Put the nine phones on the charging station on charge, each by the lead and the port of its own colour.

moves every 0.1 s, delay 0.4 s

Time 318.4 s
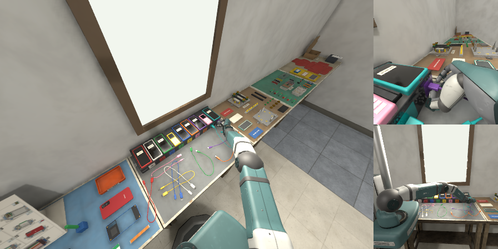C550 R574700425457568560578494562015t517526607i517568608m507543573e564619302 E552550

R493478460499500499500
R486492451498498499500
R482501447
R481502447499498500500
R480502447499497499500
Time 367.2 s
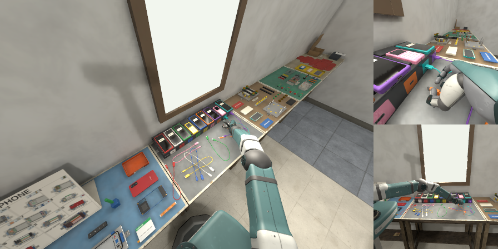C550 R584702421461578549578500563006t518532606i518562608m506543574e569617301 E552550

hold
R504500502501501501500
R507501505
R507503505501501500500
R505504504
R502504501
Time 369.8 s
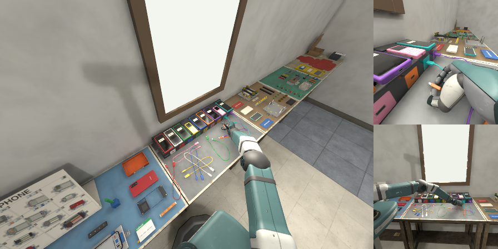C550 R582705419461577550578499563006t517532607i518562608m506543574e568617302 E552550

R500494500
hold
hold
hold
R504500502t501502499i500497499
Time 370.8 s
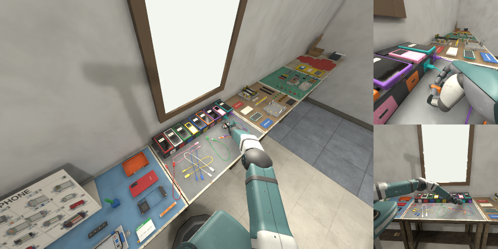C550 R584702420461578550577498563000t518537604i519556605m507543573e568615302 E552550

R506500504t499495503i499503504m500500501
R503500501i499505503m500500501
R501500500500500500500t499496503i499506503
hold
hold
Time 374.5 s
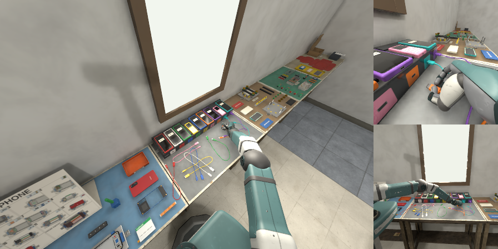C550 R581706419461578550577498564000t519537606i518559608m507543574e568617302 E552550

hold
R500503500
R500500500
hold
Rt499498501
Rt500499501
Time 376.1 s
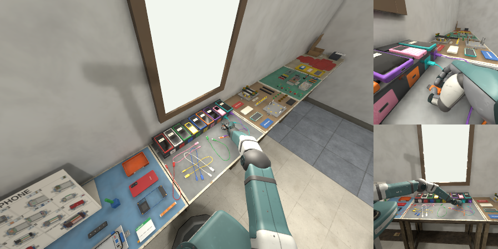C550 R581705419461578550577498564002t518534607i518559608m507543574e568616302 E552550

R500507499
R500510498499500500500
R500509498
R500509499t498499501
Rt497498502
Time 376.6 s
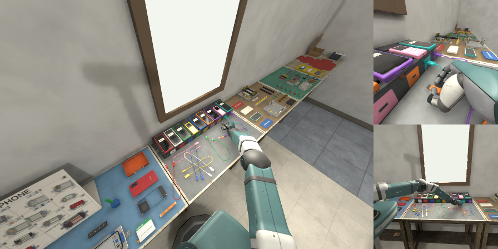C550 R581705419461578550577498564003t518534606i518561608m507543574e568617302 E552550

Rt496497503
Rt495497503
Rt494496504
R500507499499500501500
R499508498t494496504
Rt494496504
R498509497t493495504
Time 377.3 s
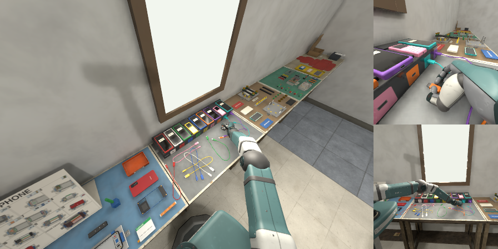C550 R581706419461578549577498564002t520535605i518561608m507543574e568618302 E552550

hold
Rt493494504
R499510498t493493504
Rt492493504
Rt492492504i499499499
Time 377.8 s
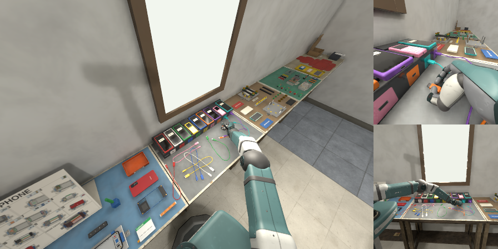C550 R581706419461577549577498564002t519536605i518561608m507543574e568617302 E552550

hold
hold
Rt498498501i500497499
Rt500505498i501492497m500500498
Rt501511494i503487493m500500497
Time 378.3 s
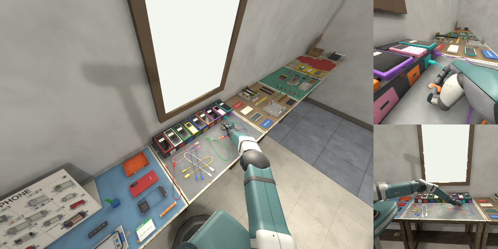C550 R581706419461577550577498564003t518535605i518561608m507543574e568617302 E552550

Rt500511495i503485492m500500497
Rt499506499i502489495m500500497
Rt498499503i500495499m500500497
Rt498498504i500498500m500500497
Rm500500497
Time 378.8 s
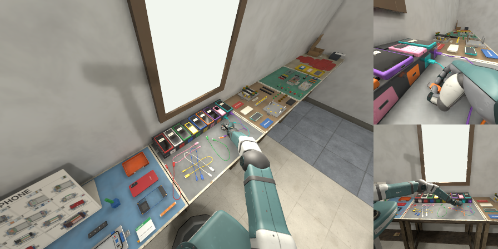C550 R581707419461578549577499564000t520541601i520557606m507543572e568617302 E552550

Rt498497503i500498500m500500497
Rt497490505i499507502m500500506
Rt496488506m500500506
Rt495487507m499500506
Rt494487506m499501503
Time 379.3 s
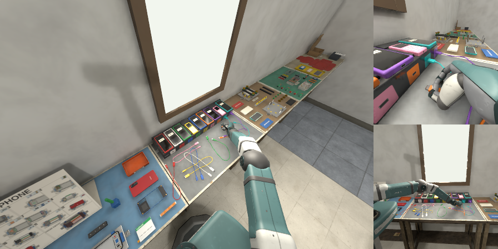C550 R581707419461578549577499564000t521542602i519554607m507543566e568617302 E552550

R499508498t494488506
Rt494488506
Rt494489505
Rt493490505
Rt493492504
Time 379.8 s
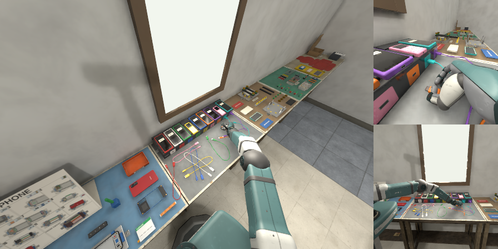C550 R581706419461577549577499564003t520534605i518561608m506544574e568617302 E552550

Rt493494503
hold
Rt493495502
Rt493496502
Rt493496501
Rt493497500
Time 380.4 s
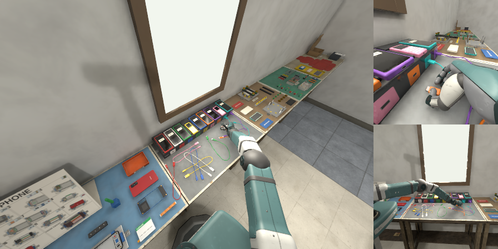C550 R580706419460577549577499564007t519531606i518561608m506544574e568617302 E552550

Rt493497500
hold
Rt493497501
Rt494496502
hold
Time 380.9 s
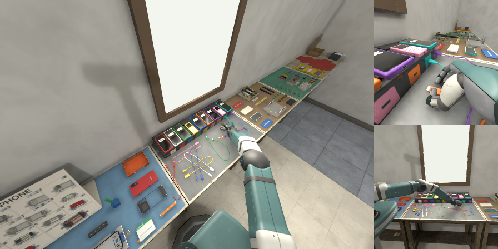C550 R580706419460578549577499564007t518531604i518561608m506544574e568617302 E552550

hold
hold
Rt495496502
hold
hold
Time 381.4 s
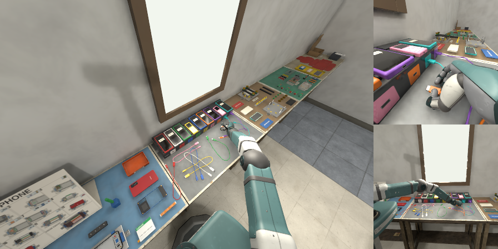C550 R581706419460578549577499564009t517529603i518561608m506544574e568617302 E552550

Rt495496502
hold
hold
hold
hold
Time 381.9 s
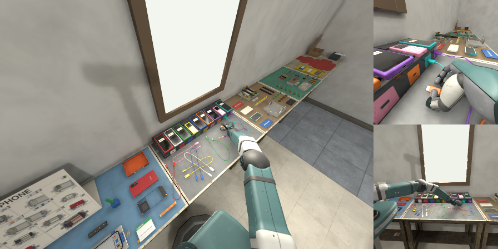C550 R581706419461578549577499564010t517528603i518561608m506544574e568617302 E552550

hold
hold
Rt496497503
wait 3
Rt496496502
hold
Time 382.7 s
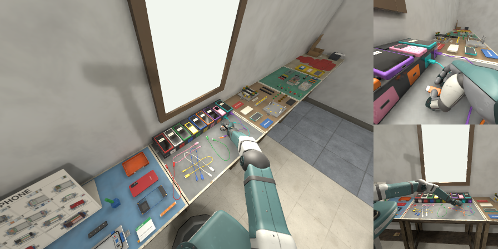C550 R581706419461578549577499564010t517528603i518561608m506544574e568617302 E552550

hold
Rt497496503
hold
hold
hold
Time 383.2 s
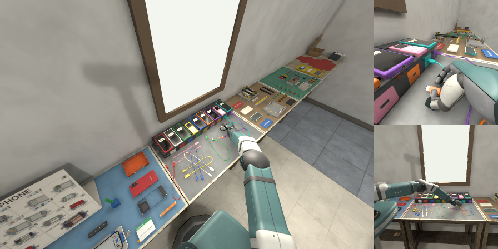C550 R581706419461578549577499564010t517528603i518561608m506544574e568617302 E552550

hold
hold
hold
hold
hold
Rt497496503
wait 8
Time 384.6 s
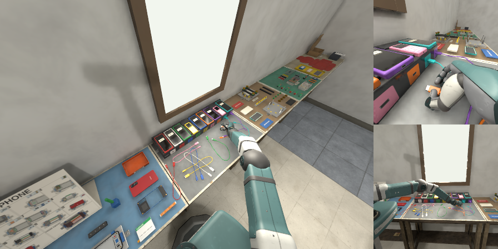C550 R581706419460578549577499564010t518528603i518561608m506544574e568617302 E552550

hold
R500509499497503504500
R500510499494505507500
R500511498493506508500
R500511498494506508500
R500510499496504505500t497496503
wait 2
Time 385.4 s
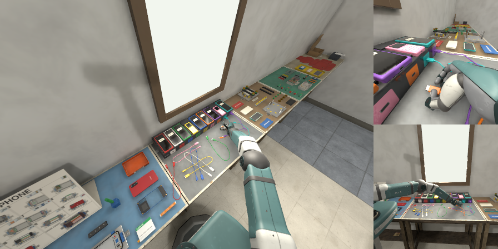C550 R580707419456577547581510558010t518528603i518561608m506544574e568618302 E552550

R500509498499500500500i499499500
Rt498498504i500495500
R500508499t499499504
Rt499500503i501495500
R499507499t499501503i501495500
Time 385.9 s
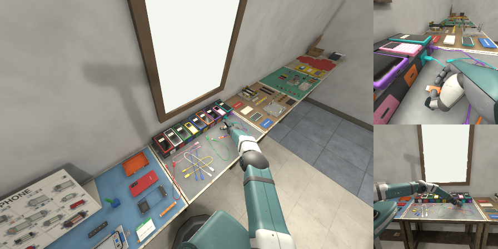C550 R580707418455577546582514556010t518527603i518561608m506544574e568618302 E552550

Rt499502503i501495500
R500507500t499502503i500498499
Rt498503503i500500499
Rt497503502
Rt497503502
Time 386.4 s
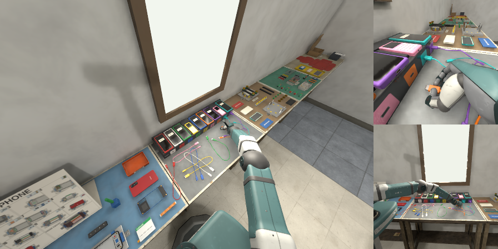C550 R580707418455577546582514556004t520531604i519555609m506544574e568618302 E552550

Rt497503502
Rt497503503
hold
hold
Rt496500503
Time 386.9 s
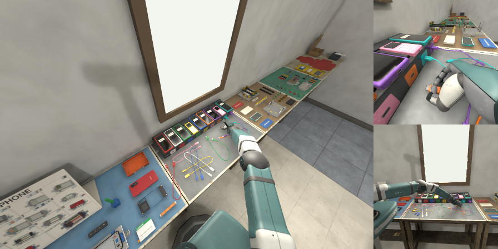C550 R580707418455577546582514556000t521537604i519555608m506544574e568618302 E552550

hold
Rt497496502i500498499
Rt497500500i501494497m500500498
Rt497503498i501492495m501500497
R499507499t497504499i501492496
Ri501492496m500500497
Rt498503500m500500497
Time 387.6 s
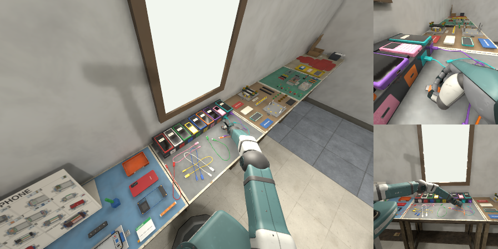C550 R581707418455577546582514556000t521540604i519555608m506544574e568618302 E552550

Rm500500497
Rm500500497
R500501500500500500500
Rm500500497
Rt498504499i501493496m500500497
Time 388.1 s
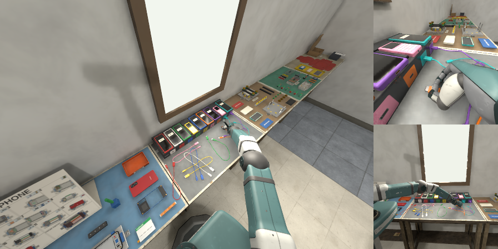C550 R581707418455577546582514556000t521542602i519553607m507544568e568618302 E552550

Rm500500497
Ri502493496m500501497
R500500500
Rt499505499
hold
hold
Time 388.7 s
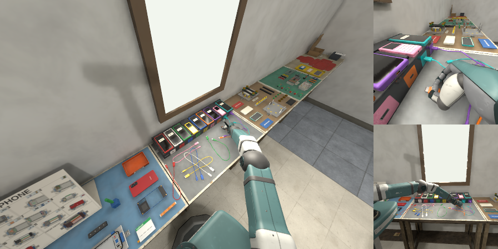C550 R581706418456577546582514556000t520541603i520552607m507544564e568618302 E552550

Rt499505497i497495497
Rt498500499i496500498m500499503
Rt498492501i496509500m500499506
Rt498488502i497513501m500498509
Ri498512501m500499508
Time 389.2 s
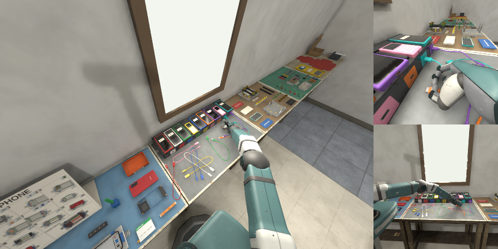C550 R581706418455577546582514556000t520541605i524550607m507545563e568618302 E552550

Rt499491503i499506501m500500506
R499502499500499499500
R498506497502498498500t499496502
R496509496503496496500
R496509496503495495500t498498502i500499500
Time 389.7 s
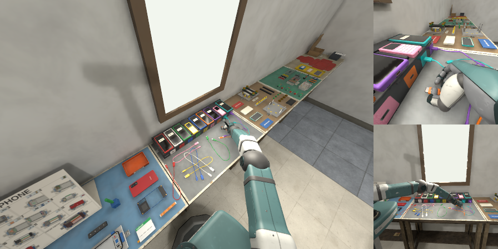C550 R581706418455577546582514556007t518531605i518564608m507543572e568618302 E552550

R497509496503496495500t496498503
hold
R499509498500499499500t494496504
hold
Rt493495504
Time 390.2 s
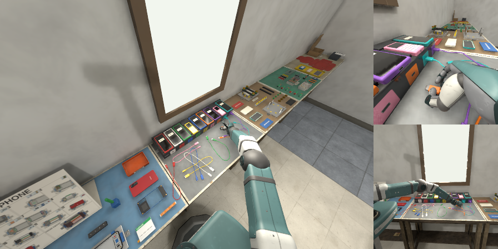C550 R580707418458577548579505561007t521531604i518564608m507543574e567616302 E552550

R500509498499499499500t492494504
R499510498500499498500
R498510497501498498500t492493504
R498511496501498498500t491493504
R498511497500498498500
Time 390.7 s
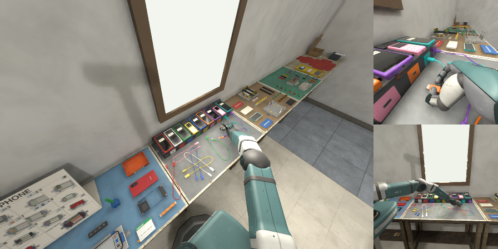C550 R580706418459578548578504562006t520532605i518563608m507543574e567616302 E552550

hold
Rt491494503
Rt496499501
R500508499t497500501
hold
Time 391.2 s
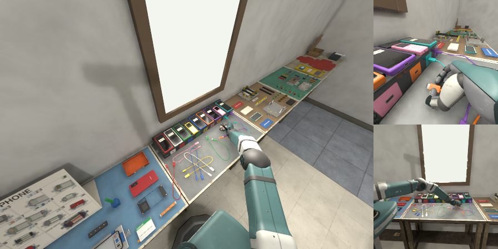C550 R579707417460578548577500564011t516527607i518563608m507543574e567615303 E552550

Rt498500501
Rt498501500
Rt500504500i500495500
Rt501504501
Rt501504501i500495500
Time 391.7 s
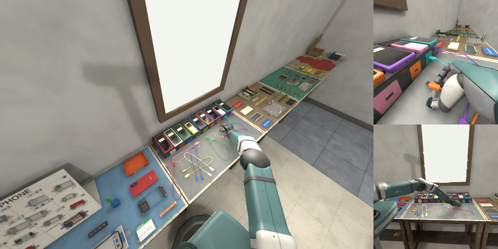C550 R579707417460578547577501564011t516528606i518563608m507543574e567615302 E552550

R501508500t500504500i500495500
R500509500t500501499i500499499
Rt500503498i501497498m500500497
R500510499t500505498i501496498
Ri500495499m500500497
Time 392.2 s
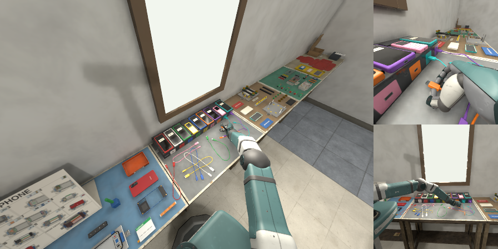C550 R579707417460578548577500564006t518531607i518559608m507543574e567615302 E552550

R500509499i500495499m500500497
Rt499504498m500500497
hold
Rm500500497
hold
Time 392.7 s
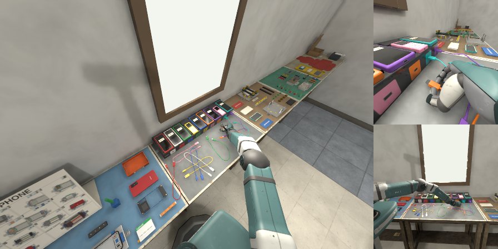C550 R579708417460578548577500564004t519532606i518559606m507544571e567616302 E552550

R499510498t499508496i501491497m500500497
R499512498t500514493i503486493
Rt501517491i504483491m500501498
Rt501518490m500501498
Ri504482491
Rm500501498
hold
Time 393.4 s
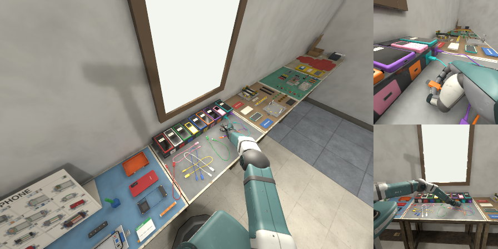C550 R579708417460578548577499564003t519533605i518559606m507544565e567616303 E552550

R499513498501502502500t501522487i504480487
R499513498507505506500t502523486i505479486
R499513498508506508500
R499512498504504505500
hold
hold
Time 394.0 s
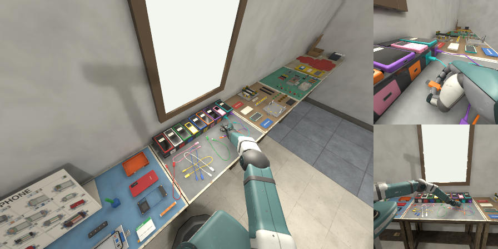C550 R579708417460576551578498563004t519533605i519558606m507545563e567617303 E552550

hold
R499508498
R499504498t501521488i504479487
R499497499498500501500
R499492500
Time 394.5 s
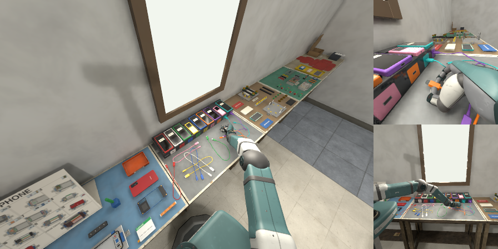C550 R579708418459570558580498560003t519534605i519559607m507545563e567617303 E552550

R498494509500500501500
R497501517501500502500t502516490i503482488
R498505513t502512493i502486491m500500498
R499502505t502508496i501489494
R500499500501500500500t502507496i500490494m500500499
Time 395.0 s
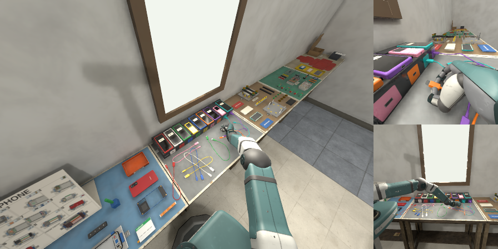C550 R579706419458570557580500560003t517534605i519558608m507545563e567615302 E552550

Rm500500501
hold
Rt501508496
hold
R499497504499498498500
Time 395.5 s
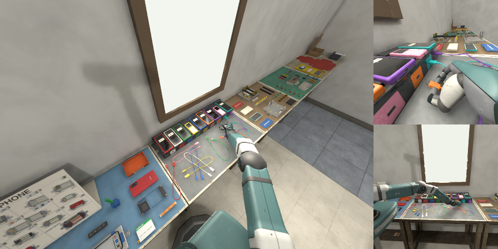C550 R578707421457569558580500559004t518534606i518559608m507545561e566620302 E552550

R496492511499496495500
R494491513499495494500
R495495510500496496500
R496499506501498498500
R498500504
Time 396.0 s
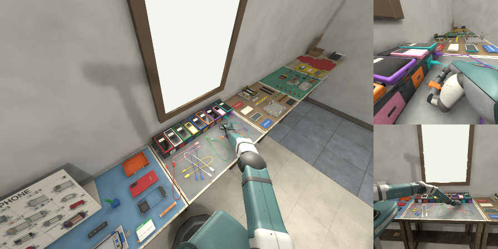C550 R577705423458571556579498562004t518534606i518559608m507545562e566622302 E552550

R498500502
R499498501
R499498500
R499497500
R498498500
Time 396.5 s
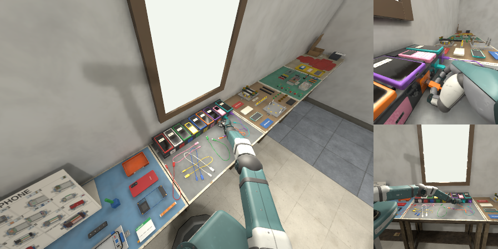C550 R576704427459573555576494564004t518534606i518559607m507545562e565626302 E552550

Rt502510495i502489494
R499500501t502512494i503487493
Rt502514492i503485491
R499500501t502516491i502483489
Rt503518490i500481487
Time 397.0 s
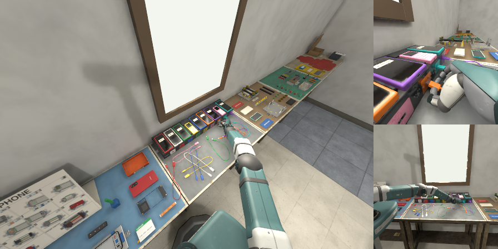C550 R575704427459573555576495565004t518534606i518559607m507545562e565625302 E552550

Rt504518490
hold
hold
hold
R500499501t504514492i503484490
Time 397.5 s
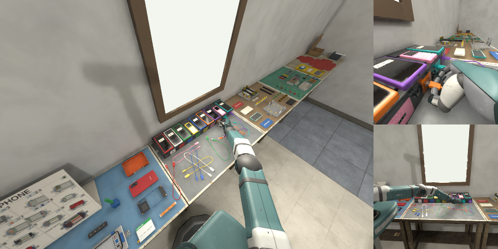C550 R575704427459573555576495565003t517534605i519558607m507545562e565626302 E552550

R500498501500499499500t504511495i502487493
R499497501t504509496i502489494
Rt504508497i502490495
R499497501t503507497i501491495
R499496501t503506497
R499496502i501492496
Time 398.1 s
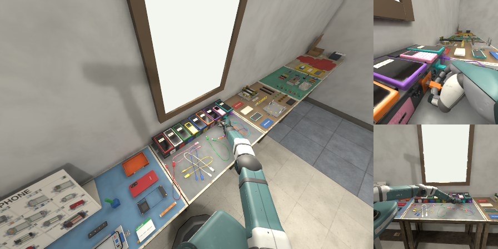C550 R575704427459573555576494565003t517534605i519559607m507545562e565626302 E552550

R499496502t503505497i501493496
R499496502t504505498
R498495502i501493497
hold
hold
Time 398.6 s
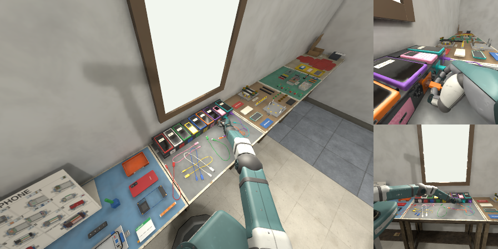C550 R575703427459573554576494565004t517534606i518559608m507545562e564625302 E552550

hold
hold
Rt502512494i503486493m500499502
Rt503521488i505479487
R498497503t504526483i506475482
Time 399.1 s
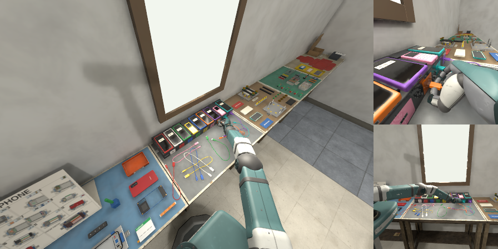C550 R574702427459573554576494565004t518533606i518559608m507545562e564624302 E552550

R497497504
R496497505500499500500m500500499
R495496505
R495495506t506525484
R494495506
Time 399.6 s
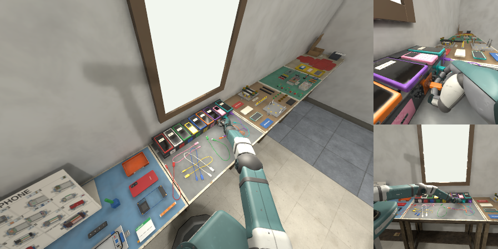C550 R574702427459573554576494565002t516534605i518558608m507545564e564625302 E552550

hold
hold
R495495504
hold
hold
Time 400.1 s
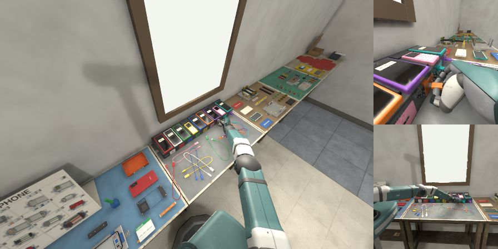C550 R573702428458573554576495565001t512536604i518559608m507545563e563627302 E552550

R496496502i506474480
R498496500
R502496495501500499500
R507496490501501499500
R511497487
